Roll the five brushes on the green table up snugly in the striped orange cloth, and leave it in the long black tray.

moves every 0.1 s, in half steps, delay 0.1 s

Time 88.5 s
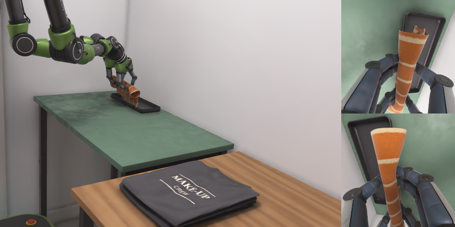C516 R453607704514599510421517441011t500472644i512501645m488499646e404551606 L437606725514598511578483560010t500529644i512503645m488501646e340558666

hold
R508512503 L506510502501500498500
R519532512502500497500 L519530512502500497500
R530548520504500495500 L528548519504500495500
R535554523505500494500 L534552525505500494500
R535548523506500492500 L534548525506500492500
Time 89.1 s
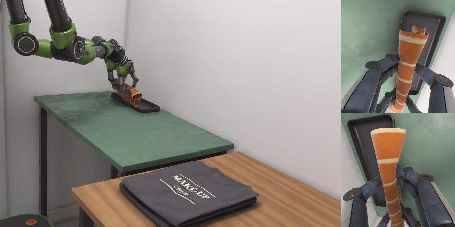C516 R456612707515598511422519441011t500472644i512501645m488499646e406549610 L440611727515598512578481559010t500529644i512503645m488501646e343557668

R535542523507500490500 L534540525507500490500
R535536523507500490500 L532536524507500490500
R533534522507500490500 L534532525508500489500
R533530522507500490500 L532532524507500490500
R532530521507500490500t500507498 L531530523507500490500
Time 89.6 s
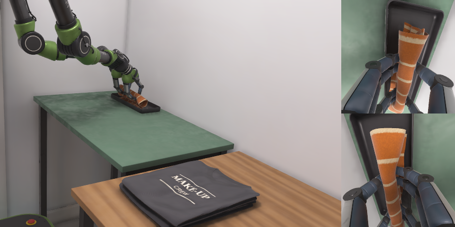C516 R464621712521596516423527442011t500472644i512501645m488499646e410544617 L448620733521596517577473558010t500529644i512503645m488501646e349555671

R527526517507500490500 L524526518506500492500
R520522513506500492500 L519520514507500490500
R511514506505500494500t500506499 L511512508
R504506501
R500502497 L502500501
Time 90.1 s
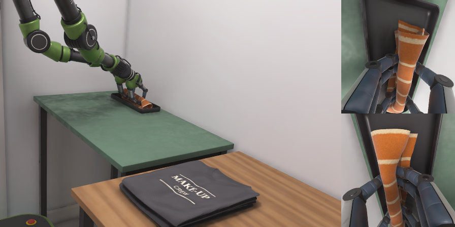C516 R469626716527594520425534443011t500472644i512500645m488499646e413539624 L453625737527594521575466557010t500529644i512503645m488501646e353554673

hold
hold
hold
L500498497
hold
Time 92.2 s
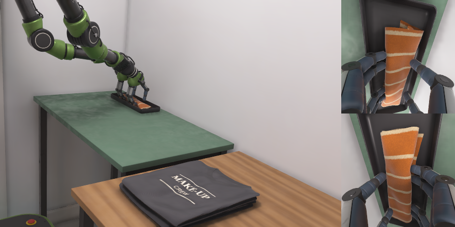C516 R469622716520597514422524442046t500468645i512531647m488532646e414539624 L453622737520597515577475559046t500532646i512469647m488469647e355553675

R491446486m500499500 L486446492
R489438477 L478438493
R485426466 L466428492500496500500
R479418457 L456418492500494500500
R479418455 L453418490500492500500
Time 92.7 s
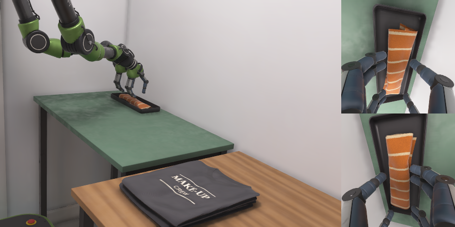C516 R467610712520597514422524442046t500468645i512531647m488531646e409546613 L449609736520597515577475559046t500532646i512469647m488469647e349555672

R481428458 L457428491500492500500
R487452473 L473454493
L488478496
hold
L500498500
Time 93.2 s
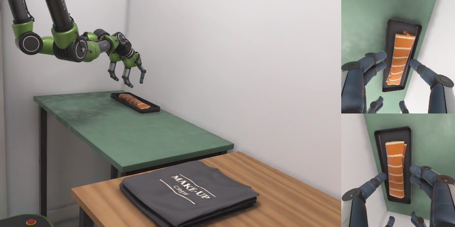C516 R464599706520597514422524442046t500468645i512531647m488531646e407550608 L442598735519597516574475562046t500532646i512469647m488469647e345557670

hold
hold
hold
hold
R500498497 L498498496
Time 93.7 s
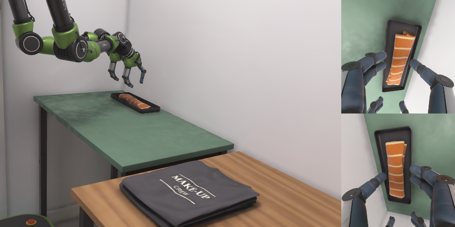C516 R464599706520597514422524442046t500468645i512531647m488531646e407550608 L442598735519597516574475562046t500532646i512469647m488469647e345557670

R500498497
hold
hold
hold
hold
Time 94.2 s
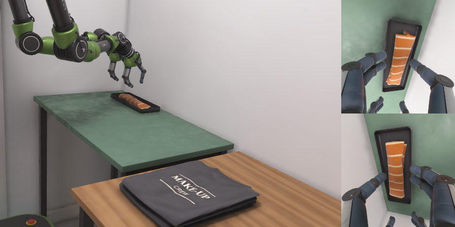C516 R464599706520597514422524442046t500468645i512531647m488531646e407550608 L442598735519597516574475562046t500532646i512469647m488469647e345557670

hold
hold
hold
hold
hold
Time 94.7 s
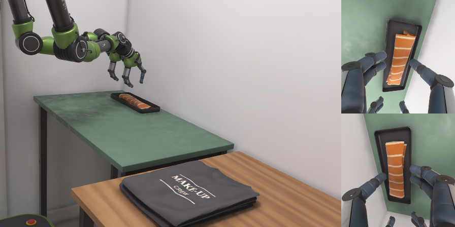C516 R464599706520597514422524442046t500468645i512531647m488531646e407550608 L442598735519597516574475562046t500532646i512469647m488469647e345557670

done
